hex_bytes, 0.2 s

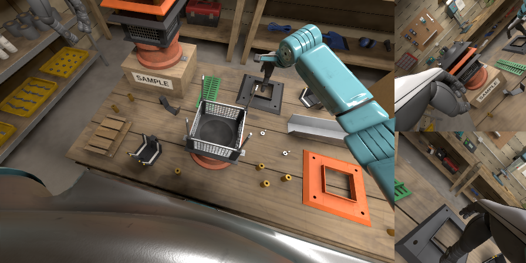R 264 424 463, -1 100 -2, 27 2 96, 96, tips 15 -12 123, 24 102 125, 6 102 126. L -272 193 361, 4 99 10, -36 10 -93, 21, tips 15 -29 125, 24 -65 126, 7 -65 125. Base. Camera 514, 0 88 47, 100 0 0

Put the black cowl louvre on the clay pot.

74E8667DA8008038D400080082580C800800800800800800800800800800800800C64800800800800800800800800800800800800
